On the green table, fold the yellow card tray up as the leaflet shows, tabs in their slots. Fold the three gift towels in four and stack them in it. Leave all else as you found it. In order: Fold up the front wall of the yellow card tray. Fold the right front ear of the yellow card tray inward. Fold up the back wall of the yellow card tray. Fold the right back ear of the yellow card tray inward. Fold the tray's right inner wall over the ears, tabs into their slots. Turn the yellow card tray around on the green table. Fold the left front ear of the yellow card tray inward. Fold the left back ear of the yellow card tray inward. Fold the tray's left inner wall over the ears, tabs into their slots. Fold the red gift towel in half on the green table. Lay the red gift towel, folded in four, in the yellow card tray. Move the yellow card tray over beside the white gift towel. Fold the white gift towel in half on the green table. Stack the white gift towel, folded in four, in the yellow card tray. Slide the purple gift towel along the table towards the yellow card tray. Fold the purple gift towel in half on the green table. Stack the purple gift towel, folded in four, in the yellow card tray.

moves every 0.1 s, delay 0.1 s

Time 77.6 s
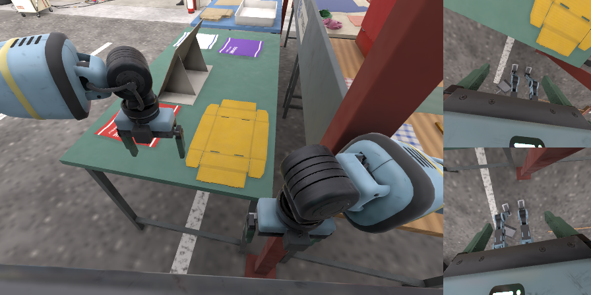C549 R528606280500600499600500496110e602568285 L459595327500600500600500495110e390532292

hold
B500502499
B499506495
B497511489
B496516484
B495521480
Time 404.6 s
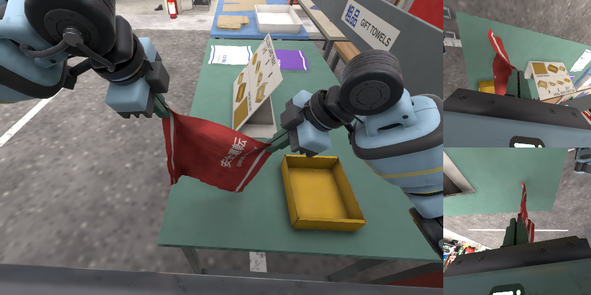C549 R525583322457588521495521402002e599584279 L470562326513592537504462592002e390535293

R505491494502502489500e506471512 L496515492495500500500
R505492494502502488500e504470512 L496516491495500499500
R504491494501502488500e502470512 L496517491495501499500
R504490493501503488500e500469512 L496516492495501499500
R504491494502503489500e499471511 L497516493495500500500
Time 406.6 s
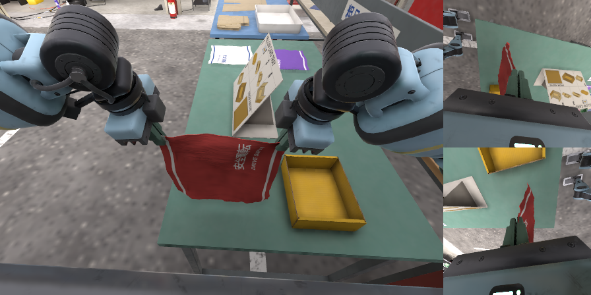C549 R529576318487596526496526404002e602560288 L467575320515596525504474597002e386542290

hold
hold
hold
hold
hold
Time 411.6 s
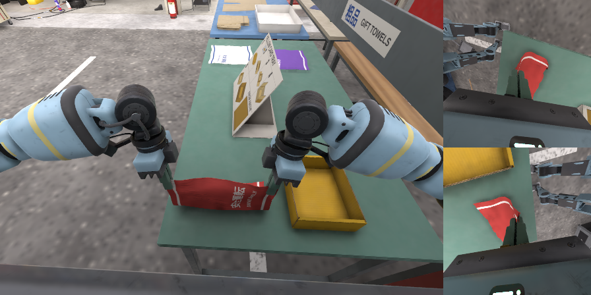C549 R528610308485597482495481402002e604569284 L466609311513597480504519598002e389559290

R499515485496500500500 L500515484496500500500
R499516485497500500500e504506494 L499515485496500500500
R499516485496500501500 L499516485496500500500
R499515485496500501500 L499516485496500500500
R500516484495500500500 L499516484496500500500
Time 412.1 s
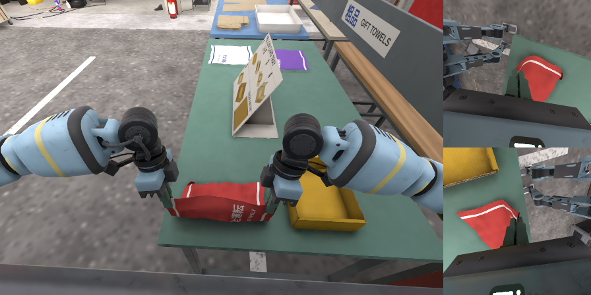C549 R528619300484596475495474404002e605573281 L466617303513596473504526596002e387564287

R499515485495500500500 L499515484496500500500
R499515485495500500500 L499515484495500501500
R499515486496500500500 L500514486495500501500
R500509491 L500509492497500500500
R500503497499500500500
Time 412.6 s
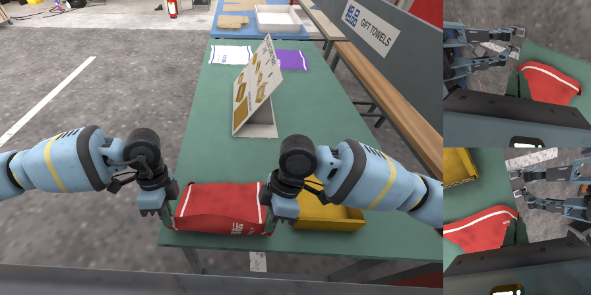C549 R528627292485593467495466406002e606579278 L465625295512593466504534594002e387569285

hold
L500500500
hold
hold
R501500508498500500500 L501500507498500500500
R502500515497500501500 L501500515497500500500
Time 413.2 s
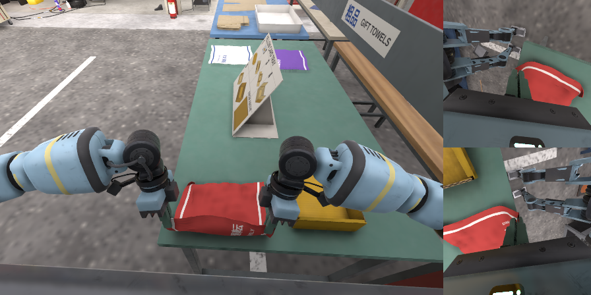C549 R528627292485593467495466406002e606579278 L465626295512593465504535594002e387569285

R502500518496500501500 L502501519496500500500
R502500518496500500500 L502502518496500500500
R501501517496499500500 L501502517497500500500
R501502517497499500500 L501502517497500501500
R501503517497500500500 L501504517497500501500
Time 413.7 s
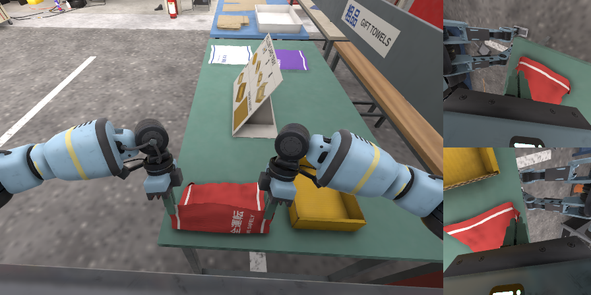C549 R529628302484590460496459409002e602578281 L466627304512590459504541591002e392570288

R502504517497500500500 L502505517497500500500
R502506517497500500500 L502506517497500500500
R501507516497500500500 L502506516497500500500
R501507516497500500500 L501507516497500500500
R501508516497500500500 L501508516497500500500
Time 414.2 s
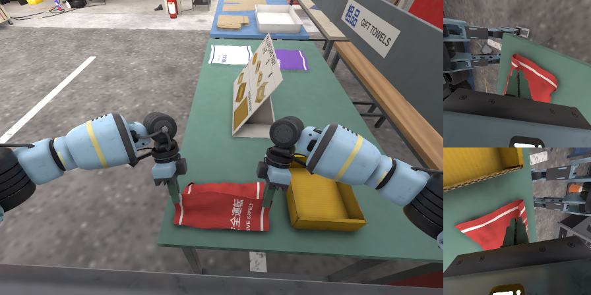C549 R529631311484588454496453412002e596578284 L467630314512588453504547588002e399571292

R501508515496500500500 L501508515497500500500
R501509515496500500500 L501508515497500501500
R501509515497500500500 L501509515497500501500
R501510515497500500500 L501510515497500500500
R501510514497500500500 L501511514497500500500
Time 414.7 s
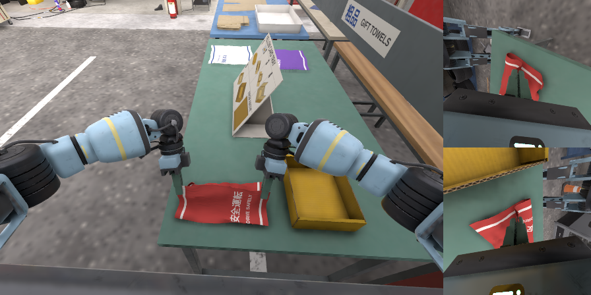C549 R530635319484584449496447415002e588578288 L468634322511584448504552585002e408572296

R501511514497500500500 L501511514497500500500
R501512514497500500500 L500511513497500500500
R500512512497500500500 L500511512497500501500
R500507507 L500508507
hold
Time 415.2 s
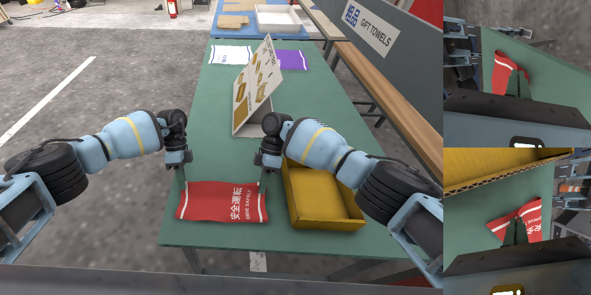C549 R530641326484581444497442418002e576578291 L468640329511581442503558582002e420574298

hold
L500499500
hold
hold
hold
R500500500500500501520 L500500501500500499520
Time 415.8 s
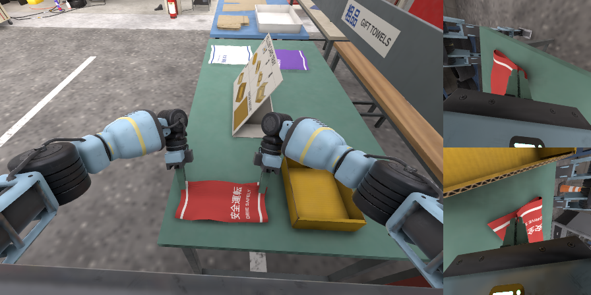C549 R530641327484581444496443418002e575578292 L468640329511581443503557582002e421574298

R500500502500500501522 L500500503500500499522
R501500514501500500500 L501499515501500500500
R501498528503500500513 L501497528503500500513
R501493530507500500500 L502493530507500500500
R501489524511499499504 L501490525510500500504
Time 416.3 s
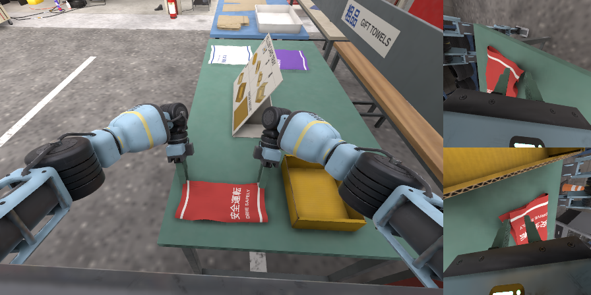C549 R531641334483583447497445416030e568575294 L468639337512583445504555584031e428572300

R502487515511495500500 L502488517510497502500
R501487506509491501504e519492501 L504488509508492504504
R501488502508490502500e521493500 L504490504506490505500
R501487500508489502504 L504489503506490505504
R501486499508489502500 L504488504506490506500
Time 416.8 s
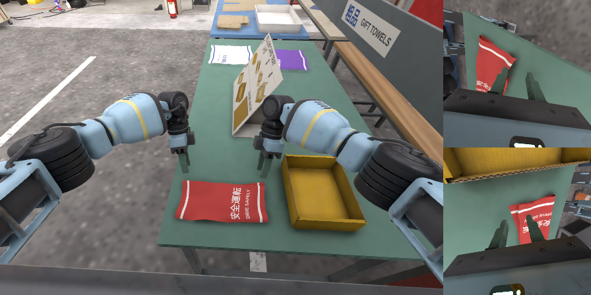C549 R532634340487591460509461408042e573570295 L470633344511591460491541591043e425567301

R500488498507489502504 L504490503505490506504
R500488497507489502500 L505490503505490505500
R499487495507489502504 L504489503506490505504
R499487493508489502500 L504489503506490506500
R499488492508490502504 L505490502505490506504
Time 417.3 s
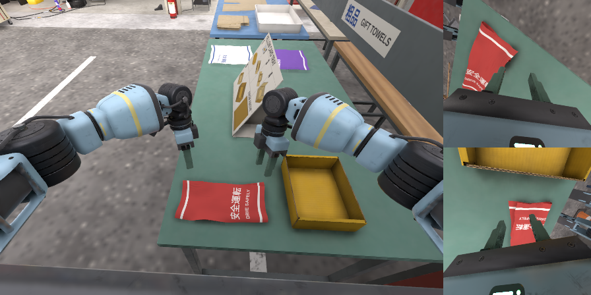C549 R531627338491595472530475408050e583568294 L472627346508596472469529591051e420564302

R499487489507489502500 L505490503505490505500
R498487486507489502504 L504490502506490505504
R497487483507489502500 L504491502506490506500
R497487481507490502500 L505491502505491505500
R498492487505493501500 L504493501504494503500
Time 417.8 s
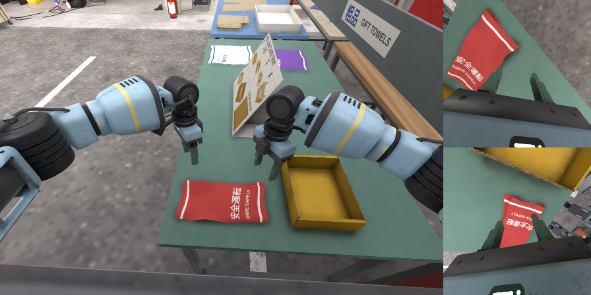C549 R530620331492598484550490414058e593567291 L475622347501599484450515585059e418560302

R499497495
hold
hold
hold
L500500500
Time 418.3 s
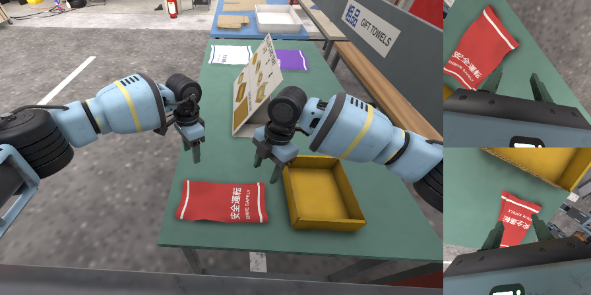C549 R530618328492599487553493416058e596566290 L475621347500599486447512584059e418559303

R500500497501498500500 L501500500500498501500
R498501488503493499500 L503500500500492502500
R496502480505488497503 L505501500500488503503
R494502477507486496500e504497499 L506501500500486503500
R493502479507487497500 L507501499500486502500
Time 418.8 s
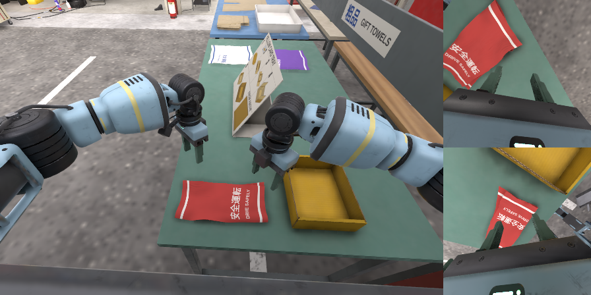C549 R528619322496600492564496423061e597566289 L477621347499599486436510576062e420559303

R491503482506487497500 L508502499501486502500
R490504483506487497500 L509503499501486503500
R488504484506487497500 L510503498500487503500
R487504486506486496503 L511503497500487503503
R486505488506486496500 L511503497501486503500
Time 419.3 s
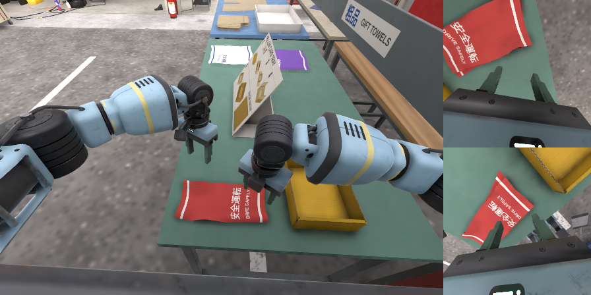C549 R523620313503600504581500441061e596566289 L482622347497599486418506557062e424559304

R485506491506487497500 L511504497501486503504
R484506492506487497500 L511504497500486502500
R483507494506487497500 L513505495500487502500
R482507497506486497500 L514505493500487502500
R479509498505486498500e481500506 L516508489500486502500
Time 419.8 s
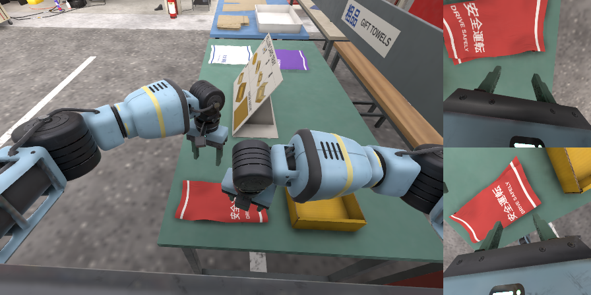C549 R514624308506598517593500464064e588568292 L488624344496599486406501534066e430561304

R473512499505486499500e477501506 L520511482501486501500
R471516499504486500500 L522516476501487500500
R474521499503486500500 L519520475500487500500
R480526501503487499500 L515525479500489500500
R489533504502492500500 L507532486500494500500
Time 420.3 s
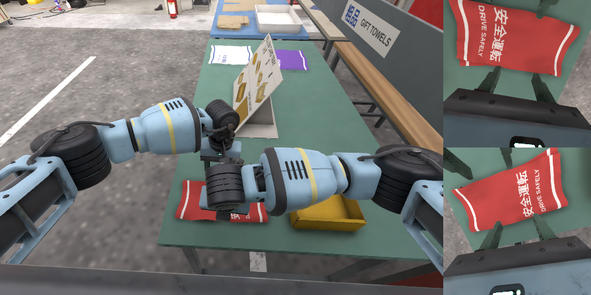C549 R500633308502597526600500490064e577570295 L499633334498599486400499508066e433566303

R497533505501497500500 L501531493
R501519503 L500517498500499500500
L500504500
hold
hold
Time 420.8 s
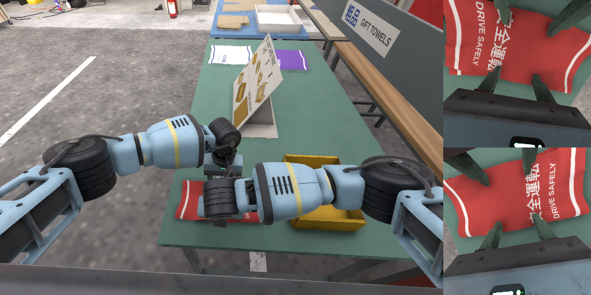C549 R499643309501596527600500495064e574576293 L500643331499599486400499504066e435572301

hold
R500501501 L500501500
R500502501 L500503499
R500503501 L500504499
R500503501 L500503500
R500503500 L500503500
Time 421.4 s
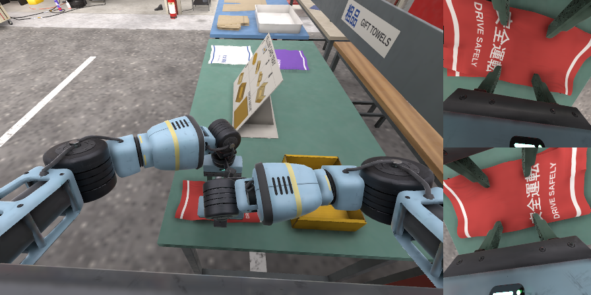C549 R499644310501596527600500495064e574576293 L500644331499599486400499504066e435573300

R500503500 L500504499
R500503501 L500504499
R499503501 L500503500
L500504499
R500502501
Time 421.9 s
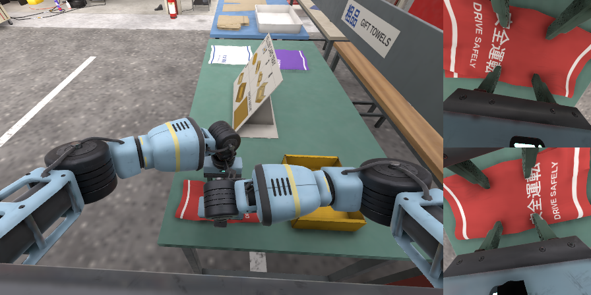C549 R499646310501596527600500495064e573577293 L500645331499599486400499504065e435574300

R500503501
R501503501500500500493 L500503500499500500492
R501504501
hold
R500503501
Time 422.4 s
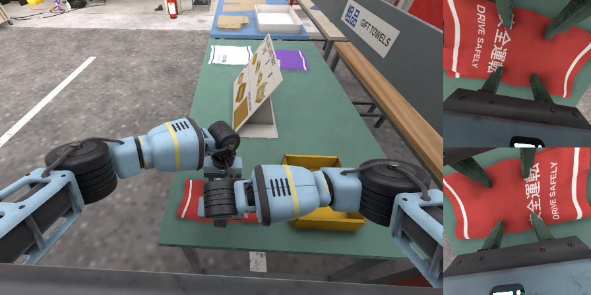C549 R499646310501596527600500495058e573577293 L500645331500599486400500504058e435574300

R500503501500500501494 L499503500500500501495
hold
R501502500
hold
R500503501500500500494 L498502500500500500493
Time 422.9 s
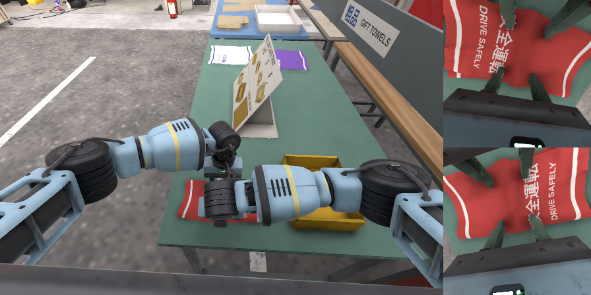C549 R499646310501596528600500495052e573577293 L500645331499599486400500504053e435574300

hold
L499503500
L499503500499500501500
R500502500499500500494 L499503500499500501494
hold
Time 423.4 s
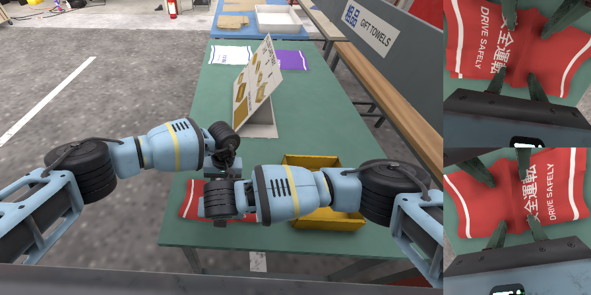C549 R499646311501596528600500495046e573577293 L500645331499599486400500504046e435574300

R500503501500500501500
hold
R501503500500500500494 L499503500500500500494
hold
hold
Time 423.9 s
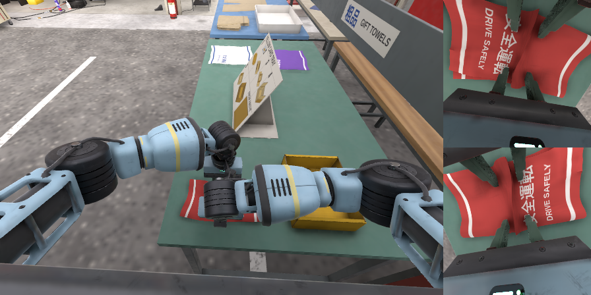C549 R499646310501596527600500495034e573577293 L500645331500599486400500505035e435574300

hold
R500503500500500500493 L499503500500500501493
hold
hold
hold
R500503500499500500495 L499504500499500500494
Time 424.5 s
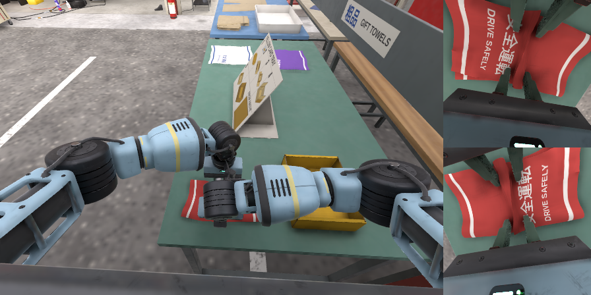C549 R499646310501596528600500495027e573577293 L500645331499599486400500505028e435574300

hold
L498503499
L498503500500499501500
R500503501500500501492 L499503500500499501493
hold
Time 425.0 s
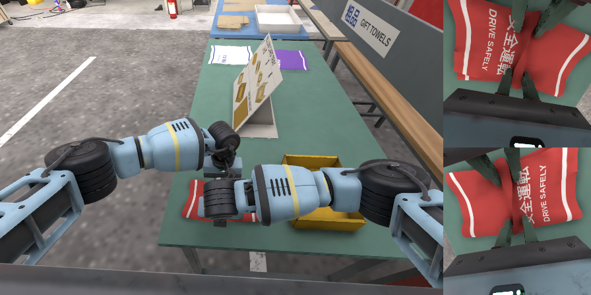C549 R499646310501596527600500495023e573577293 L500645331499599486400500504023e435574300

R500503500500500500500
hold
R500503500500500500494 L499503500500500500493
hold
R501503500499500500494 L499504500500500500493
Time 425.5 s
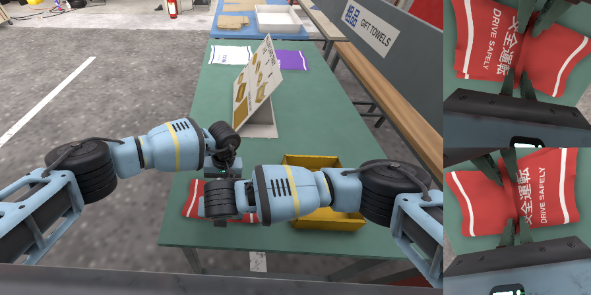C549 R499646311501596528600500495012e573577292 L500645331499599486400500504014e435574300

R501503500499500500494 L499503500499500500493
L499503500499500501493
R501504500 L499504500500500501494
L499504500500500500494
R501504499500500500490
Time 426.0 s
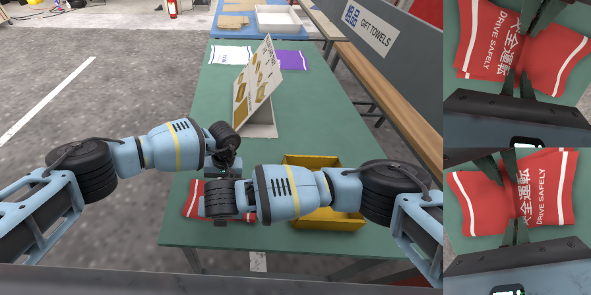C549 R499646311501596528600501496005e573577292 L500645331499599486400500504013e435574300

L499503500
hold
hold
R501503499
hold
R501504500
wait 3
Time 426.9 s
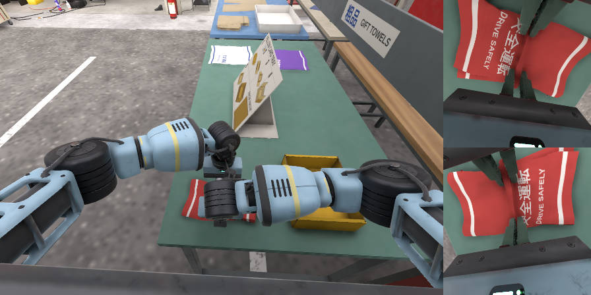C549 R499646311500596528600501496004e574577292 L500645330499599486400500504013e435574300

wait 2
R501497499 L499496501
R501489499499500499500 L499489501
R501484500 L500484501
R500484499 L500483501
R500484499 L500484501
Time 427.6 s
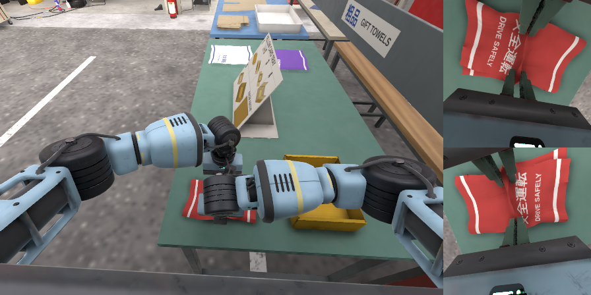C549 R499641310501596528600500496003e574576293 L500640330499599485400500504012e434572301

R500484499 L500484501
R501484498499500499500 L500484501
R501485498 L500485501
R500491499e500493503 L500491501
L500497501
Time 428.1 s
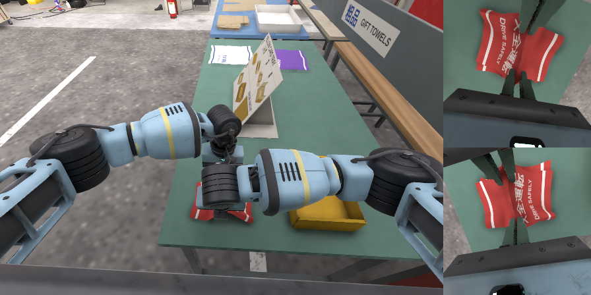C549 R499632310502596527600499496003e575572294 L500632331499599485400500504012e432568302

hold
hold
hold
R499488499 L500487501501500500500
R499475499 L500474500
R499469499 L500468500
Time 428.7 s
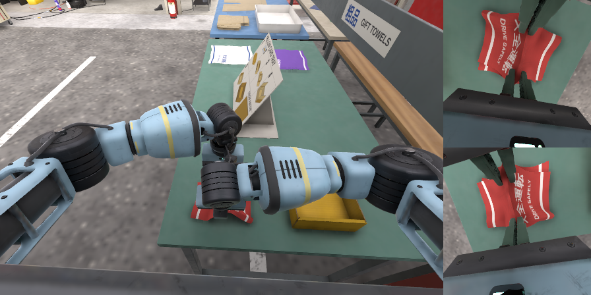C549 R499630310502596527600499496003e574570295 L500629330499599486400500504012e432566302

R500470499 L500469500
R500469500500500501500e501483505 L500468501
R501471500e502482504 L500470500
R502476500500496499500 L502475501500496499500
R504481502500492497500 L504479503500492497500
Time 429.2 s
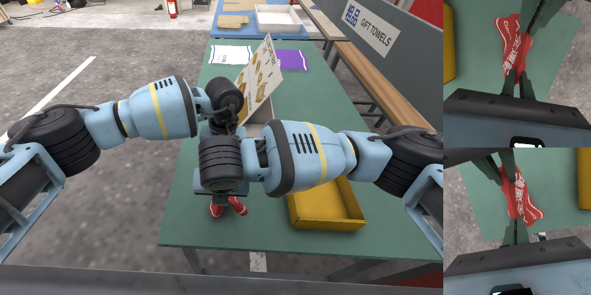C549 R499613310501596527600500496003e575561298 L499612330499599486400500504012e430558304

R509485504499490497500 L506484504499490497500
R513486506499490497500 L508485506499490497500
R517487507499490497500 L510486508499490496500
R519487508499490497500 L512487509499490496500
R521489509499490497500 L513488510499490497500
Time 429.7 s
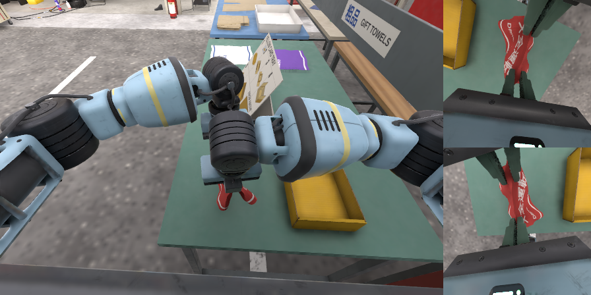C549 R504604313501596527599495513003e581554298 L503603333507599485401505487012e430555305

R523491510500490496500 L514489510499490497500
R525492510499490496500 L515490509499490496500
R525492509499489497500 L515492509499490496500
R524493509499489497500 L514493508499489497500
R523495508499490496500e519490493 L514494507500489497500
